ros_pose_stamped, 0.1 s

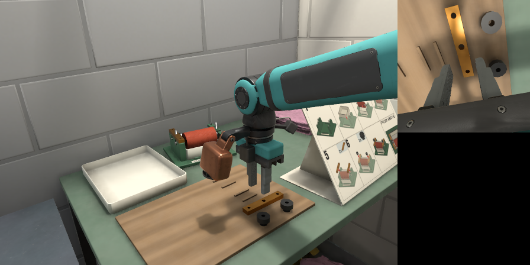R 455 -75 874, 0 0 -100, -99 13 0, 34. Base. Camera 59 404 1256, 74 -57 -36, -64 -77 -8
pose: {position: {x: 0.4554, y: -0.0747, z: 0.8737}, orientation: {x: 0.658, y: -0.753, z: 0.000, w: 0.001}}
gripper: {position: 0.0335}
base: {forward: 0.0000, left: 0.0000, turn_left: 0.000}

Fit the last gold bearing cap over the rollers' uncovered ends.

pose: {position: {x: 0.4552, y: -0.0747, z: 0.8658}, orientation: {x: 0.657, y: -0.754, z: 0.000, w: 0.000}}
base: {forward: -0.0001, left: -0.0001, turn_left: 0.000}
